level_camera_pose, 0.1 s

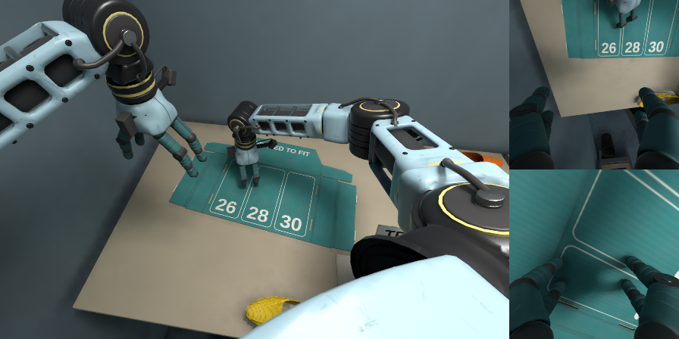R -25 628 476, 0 100 0, 22 0 -97, 80, tips 19 -48 131, 19 48 131, -19 47 131, -19 -49 131. L -166 342 300, 0 100 0, 95 0 -31, 112, tips 19 66 131, 19 -66 131, -19 -66 131, -19 66 131. Base. Head -34 52. Camera 644, 0 79 61, 100 0 0
R494657369500600500522500403080t500500500i500500500m500500500r500500500 L458585325500600500595500469112t500500500i500500500m500500500r500500500 B500500500 E500500

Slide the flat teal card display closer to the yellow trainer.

R488658362500600500522500403079i500498500m500499500r500503500 Li500501500r500499500
